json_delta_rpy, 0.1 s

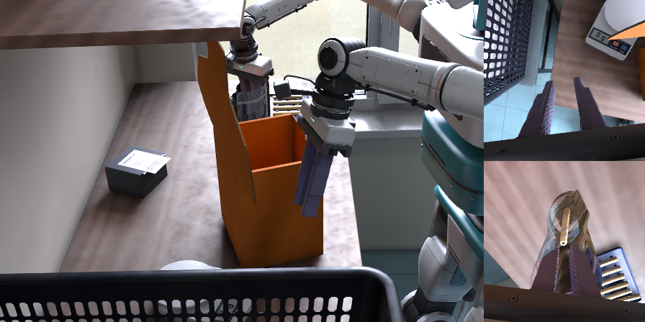R 435 -464 149, -11 -10 -99, 67 -75 0, 17. L 466 212 332, 27 11 -96, 8 -99 -9, 30. Base. Camera 693 1160 1045, -11 -84 -54, -98 17 -6

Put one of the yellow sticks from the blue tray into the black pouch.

{"right": {"position": {"x": 2.0, "y": 2.1, "z": 20.9}, "grip": 0.22}}
